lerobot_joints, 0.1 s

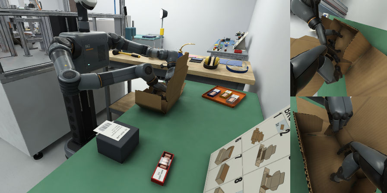R joints 56 44 -60 103 51 -60 33, 611 -12 838, 0 1 -100, 80 60 0, 45, tips 16 4 123, 27 89 124, 6 44 75, -13 40 67. L joints 49 56 -44 103 83 -55 -53, 637 120 872, 44 0 -90, 0 100 0, 0, tips 17 -35 107, 24 -51 111, 6 -45 63, -14 -43 56. Torso joints 558. Base. Camera 907 -786 1275, -41 79 -44, 88 47 3
{"right_j1.pos": 55.7, "right_j2.pos": 43.7, "right_j3.pos": -59.9, "right_j4.pos": 103.0, "right_j5.pos": 50.7, "right_j6.pos": -59.7, "right_j7.pos": 33.2, "right_grip.pos": 47, "right_thumb_x.pos": 16.3, "right_thumb_y.pos": 4.3, "right_thumb_z.pos": 122.8, "right_index_x.pos": 27.4, "right_index_y.pos": 89.0, "right_index_z.pos": 123.7, "right_middle_x.pos": 5.6, "right_middle_y.pos": 43.6, "right_middle_z.pos": 74.6, "right_ring_x.pos": -13.1, "right_ring_y.pos": 40.4, "right_ring_z.pos": 66.6, "left_j1.pos": 48.7, "left_j2.pos": 56.2, "left_j3.pos": -44.3, "left_j4.pos": 102.8, "left_j5.pos": 83.3, "left_j6.pos": -54.8, "left_j7.pos": -52.7, "left_grip.pos": 0, "left_thumb_x.pos": 17.0, "left_thumb_y.pos": -35.2, "left_thumb_z.pos": 106.6, "left_index_x.pos": 24.2, "left_index_y.pos": -50.6, "left_index_z.pos": 110.7, "left_middle_x.pos": 5.6, "left_middle_y.pos": -45.2, "left_middle_z.pos": 63.3, "left_ring_x.pos": -13.6, "left_ring_y.pos": -43.1, "left_ring_z.pos": 56.2, "t1.pos": 558.5, "forward.pos": 0.0, "left.pos": 0.0, "turn_left.pos": 0.0}

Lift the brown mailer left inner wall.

{"right_j1.pos": 54.6, "right_j2.pos": 43.7, "right_j3.pos": -60.3, "right_j4.pos": 102.8, "right_j5.pos": 49.4, "right_j6.pos": -58.3, "right_j7.pos": 33.5, "right_grip.pos": 32, "right_thumb_x.pos": 19.0, "right_thumb_y.pos": 8.5, "right_thumb_z.pos": 123.0, "right_index_x.pos": 27.3, "right_index_y.pos": 88.4, "right_index_z.pos": 123.0, "right_middle_x.pos": 5.6, "right_middle_y.pos": 43.6, "right_middle_z.pos": 74.7, "right_ring_x.pos": -13.2, "right_ring_y.pos": 40.4, "right_ring_z.pos": 66.7, "left_j1.pos": 47.6, "left_j2.pos": 55.9, "left_j3.pos": -44.9, "left_j4.pos": 103.2, "left_j5.pos": 82.7, "left_j6.pos": -53.6, "left_j7.pos": -53.9, "left_grip.pos": 0, "left_thumb_x.pos": 21.3, "left_thumb_y.pos": -55.9, "left_thumb_z.pos": 95.6, "left_index_x.pos": 23.2, "left_index_y.pos": -30.7, "left_index_z.pos": 92.6, "left_middle_x.pos": 5.6, "left_middle_y.pos": -45.2, "left_middle_z.pos": 63.2, "left_ring_x.pos": -13.5, "left_ring_y.pos": -43.1, "left_ring_z.pos": 56.1, "t1.pos": 557.8, "forward.pos": 0.0, "left.pos": 0.0, "turn_left.pos": 0.0}
